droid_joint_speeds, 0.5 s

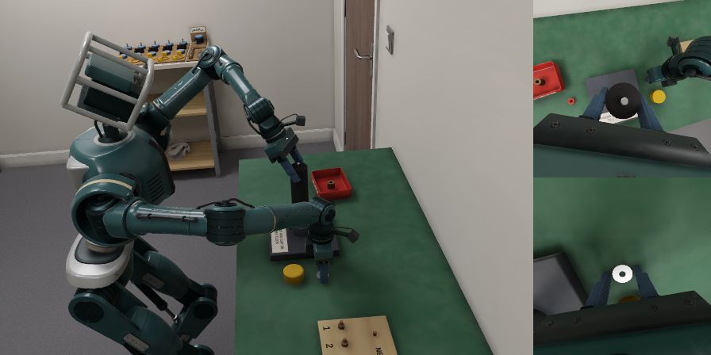R joints 97 23 -119 69 -74 69 -139, 565 -167 12, 0 -1 -100, 1 -100 1, 42. L joints 127 19 -114 97 -80 57 -129, 522 7 234, 45 -20 -87, -42 -91 0, 50. Torso joints 322. Base. Camera 463 -1280 1015, -2 85 -52, 100 -2 -8

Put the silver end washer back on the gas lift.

[0.01, 0.01, 0.01, 0.01, 0.00, 0.01, -0.01, 1.00, 0.00, 0.00, 0.00, 0.01, -0.01, -0.01, 0.01, 0.31, 0.000, 0.000, 0.000, 0.000]
